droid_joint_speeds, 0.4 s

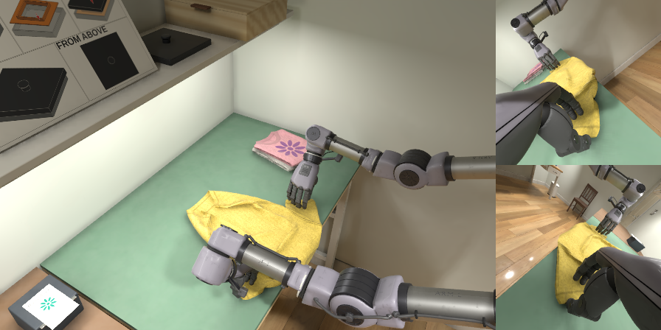R joints 57 3 39 41 -98 -90, 636 -190 15, 0 3 -100, -5 100 3, 34, tips 15 22 124, 23 70 125, 5 72 125, -13 72 122, -33 72 110. L joints 57 5 39 41 -99 -91, 633 212 15, 0 -3 -100, 5 100 -3, 37, tips 15 -20 124, 23 -72 125, 5 -72 125, -13 -73 122, -34 -74 109. Torso joints 446. Base. Camera 290 764 938, 41 -68 -61, -85 -52 1

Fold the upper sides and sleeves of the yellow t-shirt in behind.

[-0.01, -0.01, 0.00, -0.03, 0.00, 0.01, 0.61, 0.000, 0.003, 0.000, 0.000, 0.002, 0.000, 0.000, 0.000, 0.000, 0.001, 0.003, 0.000, 0.000, 0.000, 0.000, -0.06, -0.01, 0.10, -0.02, -0.02, 0.03, 0.60, 0.000, -0.003, 0.000, -0.001, -0.003, 0.000, 0.000, 0.000, 0.000, 0.000, 0.000, 0.000, 0.000, 0.000, 0.000, 0.000, 0.000, 0.000, 0.000]
